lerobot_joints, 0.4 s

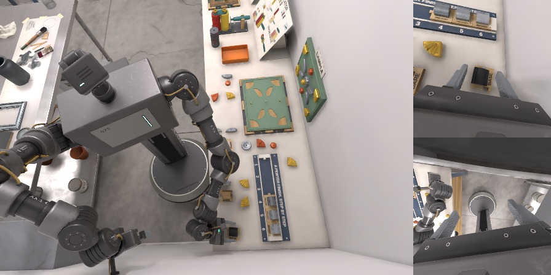R joints 145 2 -147 103 -28 44 -172, 512 -119 411, 0 0 -100, 0 -100 0, 110. L joints 44 10 -64 71 3 -105 -73, 616 200 58, 32 63 -71, 89 -45 0, 64. Torso joints 879. Base. Camera 606 219 1247, -37 4 -93, 39 91 -11
{"right_j1.pos": 145.1, "right_j2.pos": 1.8, "right_j3.pos": -146.7, "right_j4.pos": 102.7, "right_j5.pos": -27.9, "right_j6.pos": 44.1, "right_j7.pos": -172.4, "right_grip.pos": 100, "left_j1.pos": 43.6, "left_j2.pos": 9.6, "left_j3.pos": -63.7, "left_j4.pos": 71.2, "left_j5.pos": 2.6, "left_j6.pos": -105.4, "left_j7.pos": -73.0, "left_grip.pos": 58, "t1.pos": 878.8, "forward.pos": 0.0, "left.pos": 0.0, "turn_left.pos": 0.0}

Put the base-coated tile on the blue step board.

{"right_j1.pos": 145.1, "right_j2.pos": 1.8, "right_j3.pos": -146.7, "right_j4.pos": 102.7, "right_j5.pos": -27.9, "right_j6.pos": 44.2, "right_j7.pos": -172.5, "right_grip.pos": 100, "left_j1.pos": 43.3, "left_j2.pos": 9.3, "left_j3.pos": -64.1, "left_j4.pos": 69.6, "left_j5.pos": 2.6, "left_j6.pos": -103.4, "left_j7.pos": -72.7, "left_grip.pos": 58, "t1.pos": 878.8, "forward.pos": 0.0, "left.pos": 0.0, "turn_left.pos": 0.0}
